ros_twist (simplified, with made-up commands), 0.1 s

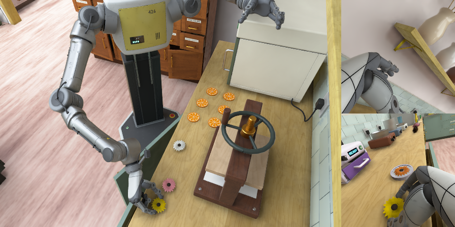R 841 -171 916, 50 56 -66, 73 -69 -3, 30, tips 13 16 134, 17 76 135, 7 47 77, -11 44 68. L 531 317 1397, 80 -59 -9, -59 -80 -11, 104, tips 9 10 133, 25 -112 135, 6 -113 135, -11 -113 131. Camera 1166 -206 1801, -62 19 -76, 32 95 -2

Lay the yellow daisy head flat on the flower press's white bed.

right_twist: {linear: {x: 0.005, y: 0.011, z: 0.058}, angular: {x: 0.00, y: 0.00, z: 0.00}}
right_gripper: {position: 0.014}
right_thumb: {thumb_x: 0.000, thumb_y: 0.000, thumb_z: 0.000}
right_index: {index_x: 0.000, index_y: 0.000, index_z: 0.000}
right_middle: {middle_x: 0.001, middle_y: 0.000, middle_z: -0.015}
right_ring: {ring_x: 0.000, ring_y: 0.000, ring_z: 0.000}
left_twist: {linear: {x: 0.000, y: 0.000, z: 0.000}, angular: {x: 0.00, y: 0.00, z: 0.00}}
left_gripper: {position: 0.104}
left_thumb: {thumb_x: 0.000, thumb_y: 0.000, thumb_z: 0.000}
left_index: {index_x: 0.000, index_y: 0.000, index_z: 0.000}
left_middle: {middle_x: 0.000, middle_y: 0.000, middle_z: 0.000}
left_ring: {ring_x: 0.000, ring_y: 0.000, ring_z: 0.000}
